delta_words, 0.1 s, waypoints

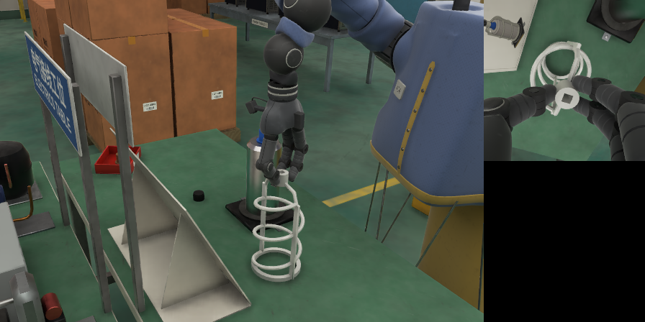R 90 471 898, 3 100 3, 63 -4 78, 17, tips 0 -20 175, 15 18 176, -15 20 177. Camera 720, 1 44 90, 100 -1 0

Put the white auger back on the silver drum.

R right 1 tipaway 0 close 15t500517494i500488496m500485495
